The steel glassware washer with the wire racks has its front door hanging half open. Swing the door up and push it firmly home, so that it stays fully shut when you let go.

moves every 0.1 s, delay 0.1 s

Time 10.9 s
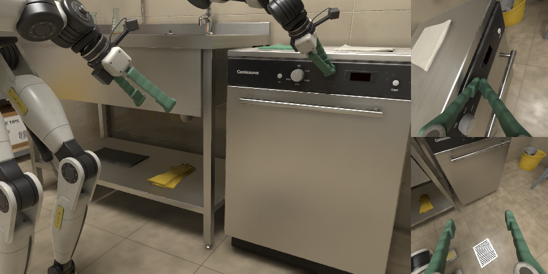C516 R469538455558570541562494422124e372481365 L593525516565570531479555419000e496461561

L471485467500500500540
R500501500 L470483469500500500540
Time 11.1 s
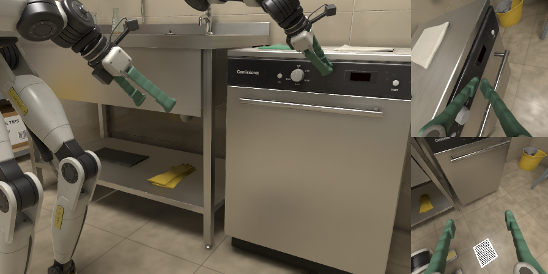C516 R469538455558570541562494422124e372481365 L588523510565570530478555419012e494463559

L471481472500500500540
L473482476501499500540
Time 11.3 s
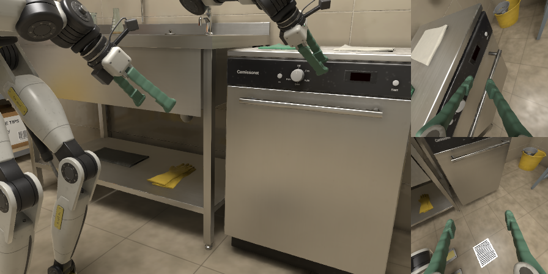C516 R469538455558570541562494422124e372481365 L582519503565570530478555419039e492466556

L478484481501499500540
L483489485500500500540
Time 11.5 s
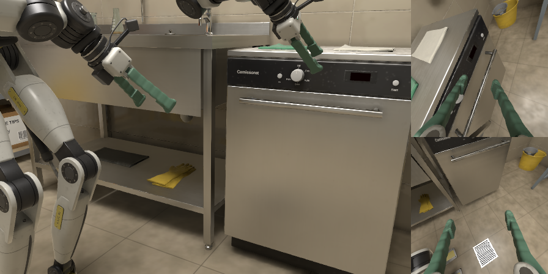C516 R469538456558570541562494422124e372481365 L576515498565570530479555419068e490469553

L491494492500500500540
L498498498500500500527
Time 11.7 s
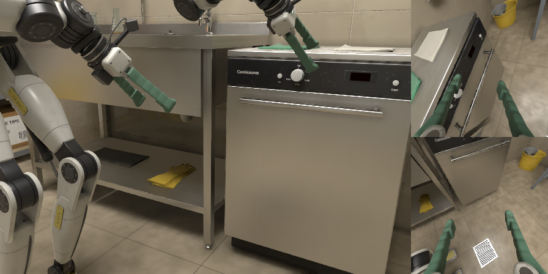C516 R469538455558570541562494422124e372481365 L572512495565570530479555419097e489471551

hold
hold
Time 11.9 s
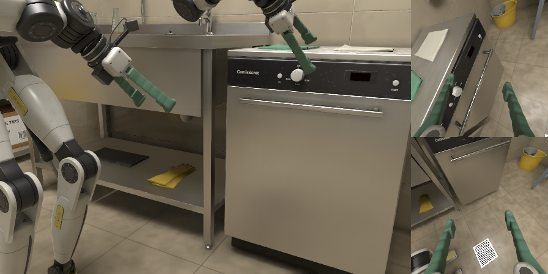C516 R469538455558570541562494422124e372481365 L571512494565570530479555419124e488471551

hold
hold
